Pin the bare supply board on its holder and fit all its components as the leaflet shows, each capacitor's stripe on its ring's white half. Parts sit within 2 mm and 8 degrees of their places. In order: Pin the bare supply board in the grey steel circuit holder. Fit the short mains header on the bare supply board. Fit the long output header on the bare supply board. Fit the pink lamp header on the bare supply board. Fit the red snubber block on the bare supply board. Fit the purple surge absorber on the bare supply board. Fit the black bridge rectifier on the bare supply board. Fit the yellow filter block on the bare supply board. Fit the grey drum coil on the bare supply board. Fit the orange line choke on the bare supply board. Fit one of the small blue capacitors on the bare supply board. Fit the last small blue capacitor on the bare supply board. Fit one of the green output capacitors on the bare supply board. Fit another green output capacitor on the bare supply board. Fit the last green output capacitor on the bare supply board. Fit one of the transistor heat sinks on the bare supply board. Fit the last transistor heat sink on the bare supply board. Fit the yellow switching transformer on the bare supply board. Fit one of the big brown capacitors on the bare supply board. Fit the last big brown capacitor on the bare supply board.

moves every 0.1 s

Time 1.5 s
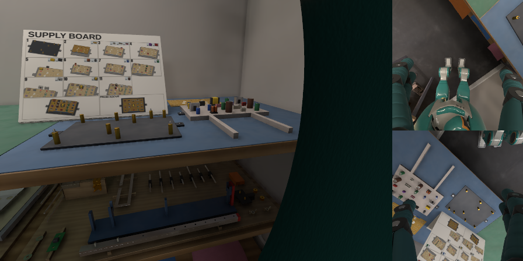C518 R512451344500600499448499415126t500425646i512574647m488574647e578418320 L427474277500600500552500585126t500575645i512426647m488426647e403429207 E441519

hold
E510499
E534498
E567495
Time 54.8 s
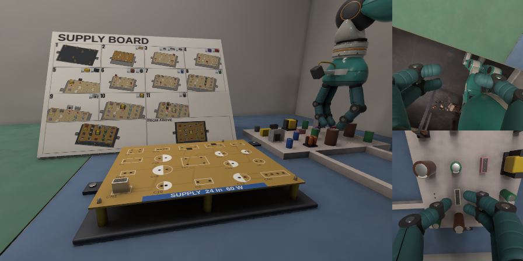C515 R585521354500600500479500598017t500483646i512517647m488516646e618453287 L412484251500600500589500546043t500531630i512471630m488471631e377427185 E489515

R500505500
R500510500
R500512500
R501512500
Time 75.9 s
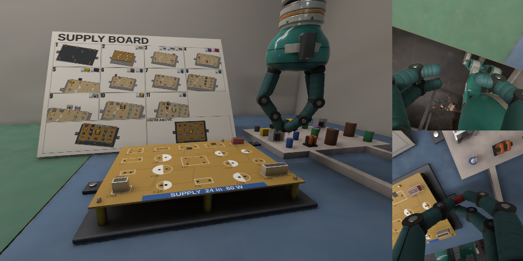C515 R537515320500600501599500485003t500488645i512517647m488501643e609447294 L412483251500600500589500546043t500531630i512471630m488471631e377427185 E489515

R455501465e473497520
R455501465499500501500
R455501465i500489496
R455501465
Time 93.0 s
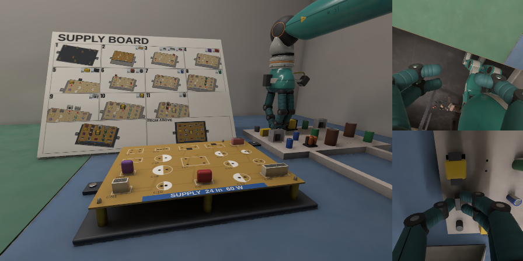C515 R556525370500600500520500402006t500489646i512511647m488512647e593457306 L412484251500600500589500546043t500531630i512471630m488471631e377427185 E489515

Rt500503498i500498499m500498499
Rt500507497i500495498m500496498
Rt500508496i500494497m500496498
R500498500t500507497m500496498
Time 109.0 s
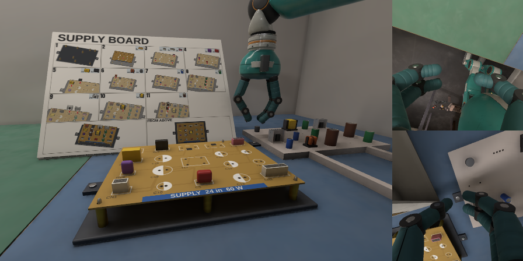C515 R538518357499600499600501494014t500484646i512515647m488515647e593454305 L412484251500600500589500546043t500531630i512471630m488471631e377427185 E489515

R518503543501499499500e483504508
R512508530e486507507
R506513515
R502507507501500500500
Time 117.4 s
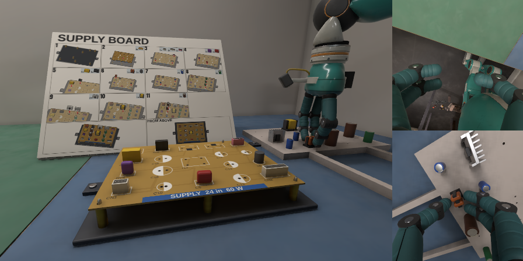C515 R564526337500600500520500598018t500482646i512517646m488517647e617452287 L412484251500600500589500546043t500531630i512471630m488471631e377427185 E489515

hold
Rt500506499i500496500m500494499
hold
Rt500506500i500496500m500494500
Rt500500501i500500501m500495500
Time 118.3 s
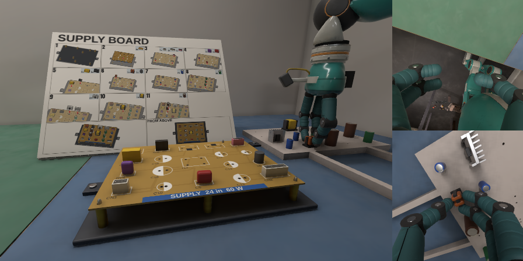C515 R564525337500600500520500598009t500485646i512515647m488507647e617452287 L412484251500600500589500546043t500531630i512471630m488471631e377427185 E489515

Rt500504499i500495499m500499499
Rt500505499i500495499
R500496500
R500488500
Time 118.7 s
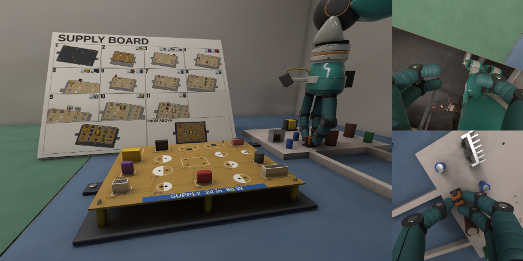C515 R564525337500600500520500598006t500487646i512514647m488506646e617452287 L412484251500600500589500546043t500531630i512471630m488471631e377427185 E489515

R491481498i500495499m500499500
R477478495i500495498
R463482492
R453490491t500504498m500499499
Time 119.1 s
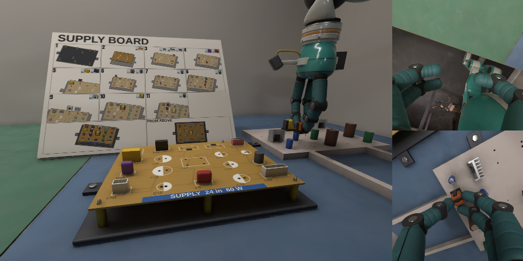C515 R557517336500600500520500598006t500487646i512514647m488506646e614451290 L412484251500600500589500546043t500531630i512471630m488471631e377427185 E489515

R447495490i500495498e472500524
R445496489m500499499e467499525
R446496488i500494498e465500524
R447497489e461501523
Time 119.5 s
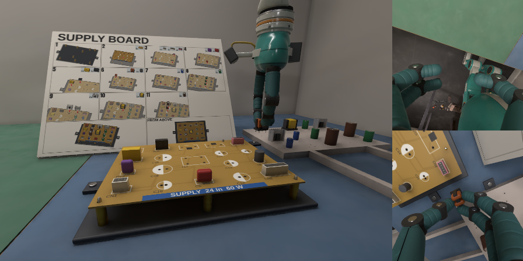C515 R531514330500600500520500598006t500487645i512514647m488506645e600450301 L412484251500600500589500546043t500531630i512471630m488471631e377427185 E489515

R446496489t500504498e459500521
R447497489t500505498e458500518
R447496489e454500516
R446496489i500493498e452499513
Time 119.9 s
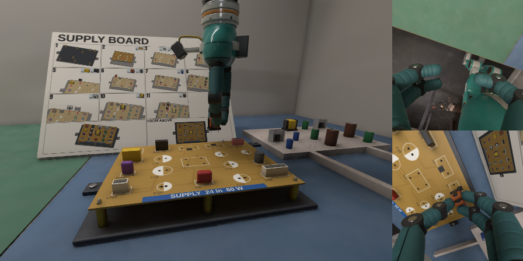C515 R507513325501600500520500598005t500487645i512514647m488506645e580451310 L412484251500600500589500546043t500531630i512471630m488471631e377427185 E489515

R446497488m500499500
R447496489
R450499490
R455506491i500493497
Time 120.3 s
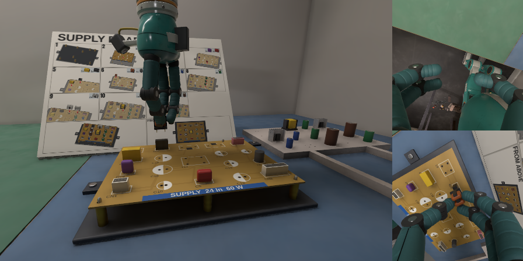C515 R484512320501600500520500598005t500487645i512514647m488506646e558451313 L412484251500600500589500546043t500531630i512471630m488471631e377427185 E489515

R468512493m500498499
R485517496t500506498
R496515499
hold
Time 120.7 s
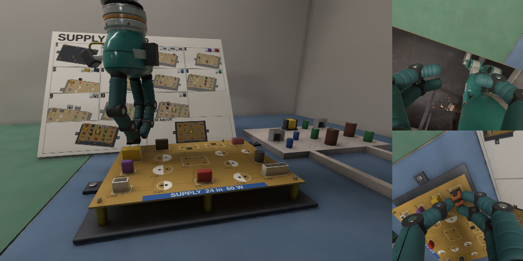C515 R475518319501600500520500598005t500487645i512514647m488505645e549454313 L412484251500600500589500546043t500531630i512471630m488471631e377427185 E489515

R500501500500500501500
R500500500
hold
R501500500
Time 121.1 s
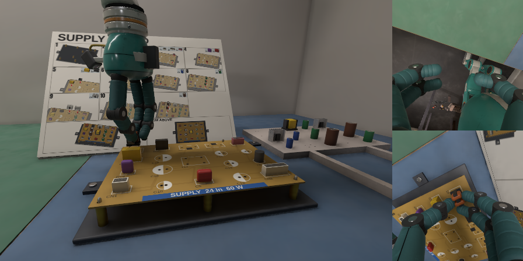C515 R475518319500600500520500598005t500488645i512514647m488505645e550455313 L412484251500600500589500546043t500531630i512471630m488471631e377427185 E489515

R501501500500501500500
R501502500
R501503500
R500505500
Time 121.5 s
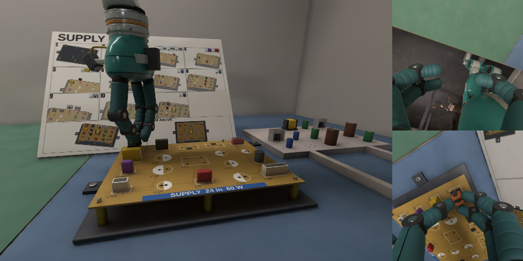C515 R475519319500600500521500598005t500488645i512514647m488505645e550455313 L412484251500600500589500546043t500531630i512471630m488471631e377427185 E489515

R500506500
R500505500t500505498i500492497m500499500
hold
hold
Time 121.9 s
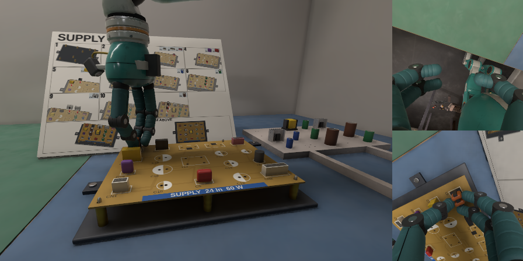C515 R475521318500600500521500598005t500488645i512514647m488505646e550456313 L412484251500600500589500546043t500531630i512471630m488471631e377427185 E489515

hold
Rt500503499i500496499
Rt500501500i500499500m500500499
Rt500498500i500502500m500502500
Rt500497500i500503500m500503500
Rt500496500i500504500m500505501
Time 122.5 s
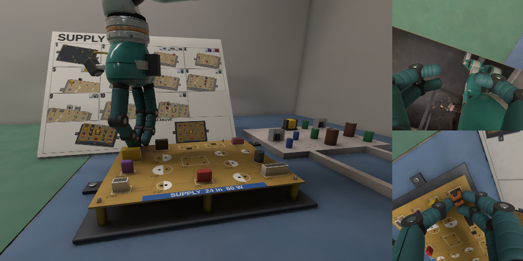C515 R475521318500600500521500598008t500486645i512516647m488507645e550456313 L412484251500600500589500546043t500531630i512471630m488471631e377427185 E489515

Rt500496500m500504500
Rt500498500i500501500m500505500
Rm500506501
Rm500506501
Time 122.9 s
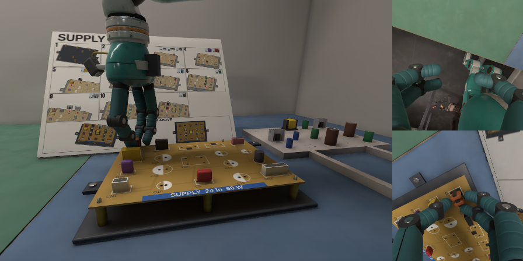C515 R475521319500600500521500598016t500482645i512518647m488512646e550456313 L412484251500600500589500546043t500531630i512471630m488471631e377427185 E489515

hold
R500497500m500503500
R500493500
R500489500
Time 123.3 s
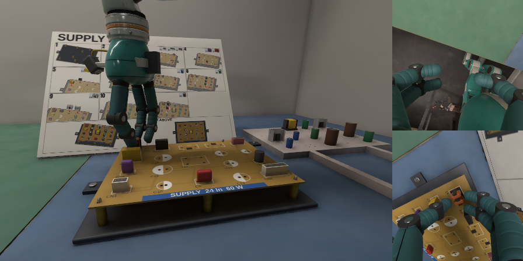C515 R475519319500600500521500598018t500482645i512518647m488517646e550455313 L412484251500600500589500546043t500531630i512471630m488471631e377427185 E489515

R500487500
R500490500
hold
hold
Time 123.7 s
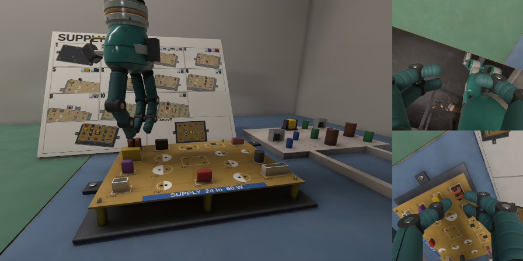C515 R475515319500600500521500598018t500482645i512518647m488517646e550453313 L412484251500600500589500546043t500531630i512471630m488471631e377427185 E489515

hold
R507497501t500501500i500498499m500499500
R516494503t500505498i500495498m500497499
R529496506500501500500t500501500i500498500m500499500e527492500
R541500509500502500500t500503499i500497499m500497499e538494499
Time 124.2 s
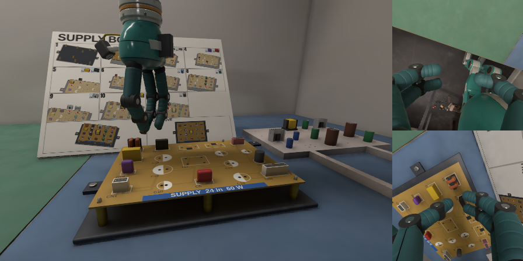C515 R483514320500600500521500598013t500485644i512515646m488515646e557452313 L412484251500600500589500546043t500531630i512471630m488471631e377427185 E489515

R549501510500502500500t500504499i500496499m500496499
R553502511500502500500t500500501i500499500m500500501
R553502512500502500500t500502500i500498500m500499500
R553503512500503499500t500497501i500502501m500501501
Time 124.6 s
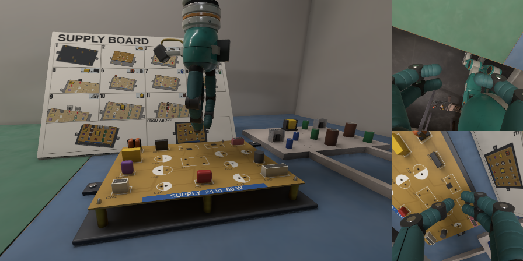C515 R505515325499600500524500597010t500486645i512513646m488514646e579452310 L412484251500600500589500546043t500531630i512471630m488471631e377427184 E489515

R554503511
R554502511500502499500
R554502511500503500500e541496479
R553502511e537495477
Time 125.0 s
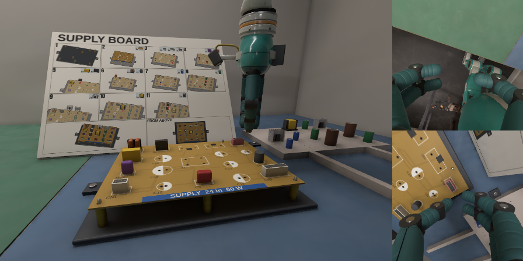C515 R529516330499600501528500596013t500484645i512514646m488514647e599451302 L412484251500600500589500546043t500531630i512471630m488471631e377427184 E489515

R550503511499502499500e531498479
R544505509499502499500e526501481
R530508507e517502487
R516512504500501500500e509502493
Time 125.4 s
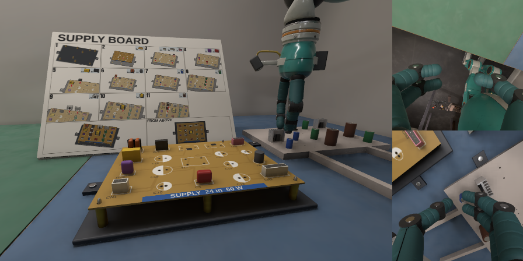C515 R547518334500600500530500595013t500484645i512514646m488514647e610451294 L412484251500600500589500546043t500531630i512471630m488471631e377427184 E489515

R506509501
hold
R500500500
hold
hold
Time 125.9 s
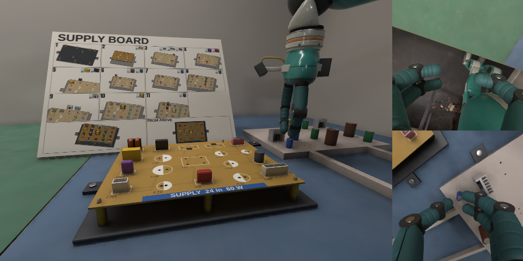C515 R549520334500600500531500595013t500484645i512514646m488514647e611451293 L412484251500600500589500546043t500531630i512471630m488471631e377427185 E489515

R500504500
R500509500
R500512500
R500511500
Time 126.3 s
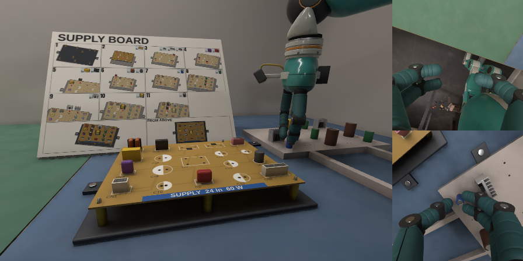C515 R549524334500600500531500595013t500484645i512514646m488514647e611453294 L412484251500600500589500546043t500531630i512471630m488471631e377427185 E489515

R500506500
hold
R500500500
hold
Rt500504500i500497500m500496500
Ri500496500m500495500
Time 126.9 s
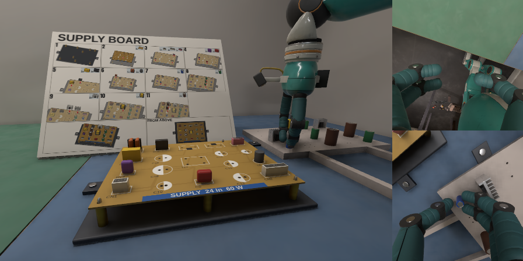C515 R549525334500600500531500595010t500486645i512513646m488513647e611453294 L412484251500600500589500546043t500531630i512471630m488471631e377427185 E489515

Rt500504500i500496500m500495500
Rt500504500i500496500m500495500
Rt500504500i500496500m500495500
Rt500499500i500495500m500499500
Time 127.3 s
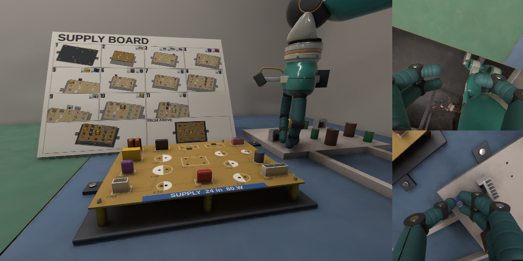C515 R549525334500600500531500595003t500489646i512509647m488509647e611453294 L412484251500600500589500546043t500531630i512471630m488471631e377427185 E489515

Rt500501500i500499500m500498499
Rt500504498i500499499m500497498
R500499500
R500491500i500499499m500497499
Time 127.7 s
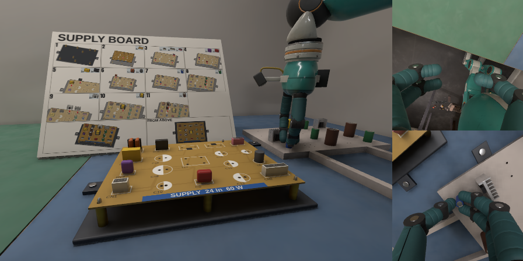C515 R549525334500600500531500595002t500489645i512509647m488508647e611453294 L412484251500600500589500546043t500531630i512471630m488471631e377427185 E489515

R497483498i500498499
R485480490t500503499
R473482480
R462488472
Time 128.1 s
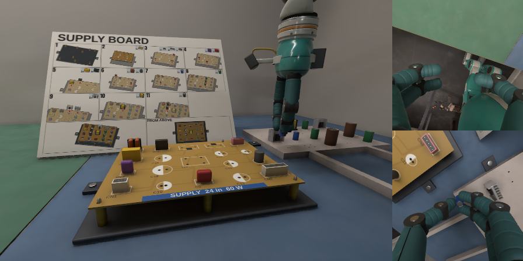C515 R541517328500600500531500595002t500489645i512509646m488508647e609451295 L412484251500600500589500546043t500531630i512471630m488471631e377427185 E489515

R456495468e477496516
R454498467e473495518
R454498466
R454498466
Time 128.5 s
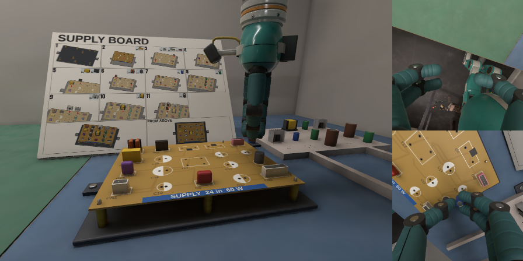C515 R523516315500600500531500595002t500489645i512509646m488508647e597450303 L412484251500600500589500546043t500531630i512471630m488471631e377427185 E489515

R454499467
R454499467
R455498467e454496514
R458499468
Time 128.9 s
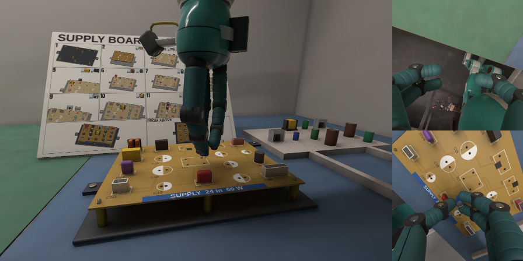C515 R501515298500600500531500595002t500489645i512509646m488508647e577449310 L412484251500600500589500546043t500531630i512471630m488471631e377427185 E489515

R462501471
R473507480
R486511490
R495508496
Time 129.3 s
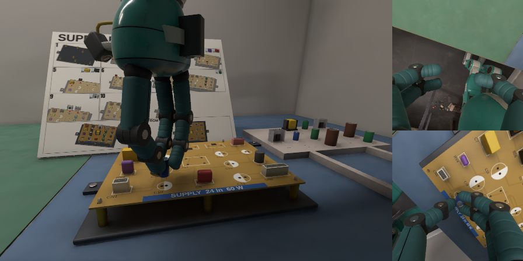C515 R491518291501600500531500595002t500489645i512509646m488508647e563451313 L412484251500600500589500546043t500531630i512471630m488471631e377427185 E489515

R499503499500500501500
hold
R500500500
R500500500500499500500
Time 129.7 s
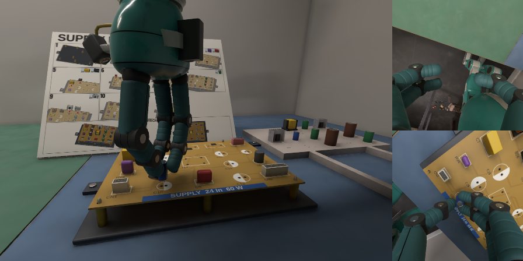C515 R491518291500600500531500595002t500489645i512509646m488508647e562451313 L412484251500600500589500546043t500531630i512471630m488471631e377427185 E489515

R501501500500496500500
R502501501500493500500
R501501501500494500500
R500502500
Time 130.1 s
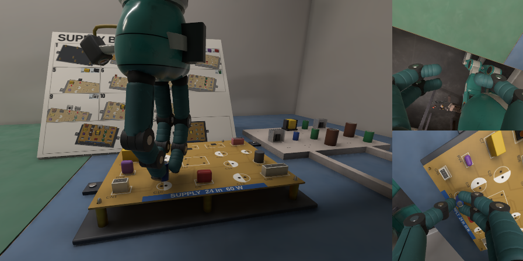C515 R491519291500600500524500597002t500489645i512509646m488508647e563452313 L412484251500600500589500546043t500531630i512471630m488471631e377427185 E489515

R500503500
R500503500
R500504500
R500505500
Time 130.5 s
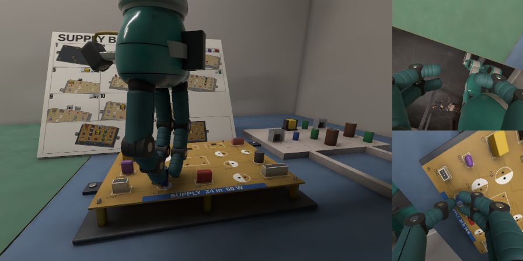C515 R491520291500600500524500597002t500489645i512509646m488508647e563453313 L412484251500600500589500546043t500531630i512471630m488471631e377427185 E489515

hold
R500501500
hold
hold
R500501500t500502499
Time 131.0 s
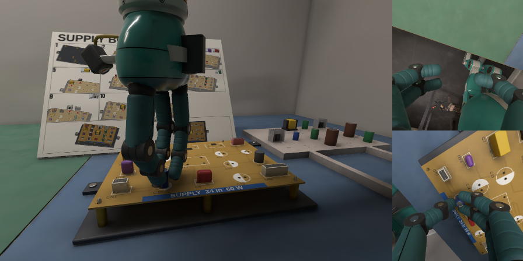C515 R491521291500600500524500597002t500489645i512509646m488508647e563453313 L412484251500600500589500546043t500531630i512471630m488471631e377427185 E489515

Rt500499500i500501500m500501500
R500501500t500496500i500504500m500505500
Rt500495500i500505500m500506500
R500496500i500505500m500506500
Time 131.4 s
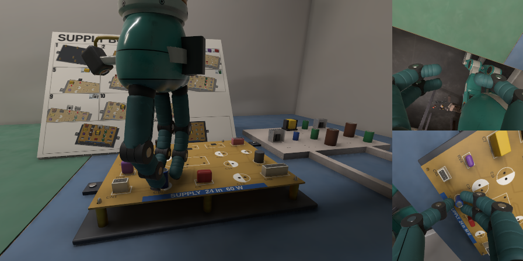C515 R491521291500600500524500597010t500485645i512513646m488512647e563453313 L412484251500600500589500546043t500531630i512471630m488471631e377427185 E489515

R500490500
R500488500m500501500
R500489500
R500494500
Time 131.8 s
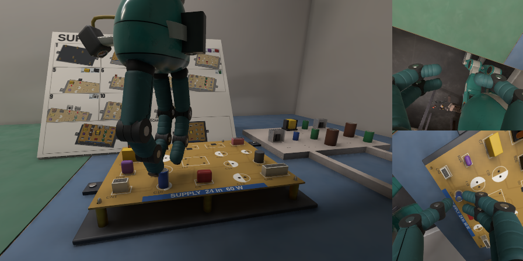C515 R491517291500600500524500597013t500484645i512515646m488515647e563451313 L412484251500600500589500546043t500531630i512471630m488471631e377427185 E489515

hold
hold
R505497504m500501500
R513494510
R524496520500501500500e530496496
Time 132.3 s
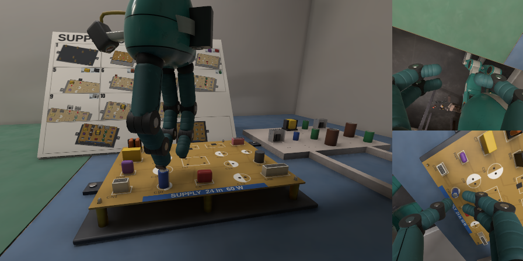C515 R494515293500600500524500597014t500484645i512515646m488515647e567450312 L412484251500600500589500546043t500531630i512471630m488471631e377427185 E489515

R533499527e540497493
R539501532500501500500e544500490
R542501535500502500500
R543502535
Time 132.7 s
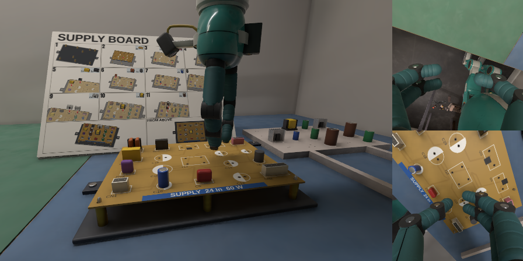C515 R510515307499600500526500597014t500484645i512515646m488515647e585450308 L412484251500600500589500546043t500531630i512471630m488471631e377427185 E489515

R543501535500501499500
R543502535500501499500
R543501536501502500500e529499483
R543501536e526497483
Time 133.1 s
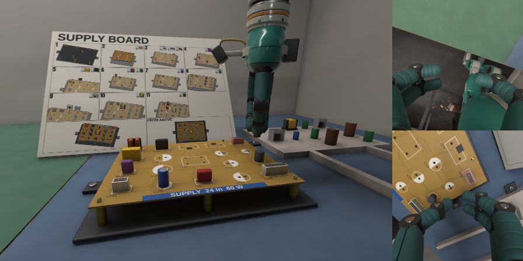C515 R527515321500600499527501596014t500484645i512515646m488515647e601450300 L412483251500600500589500546043t500531630i512471630m488471631e377427184 E489515

R543501535500501499500
R544502535500502499500
R543502535
R540502533
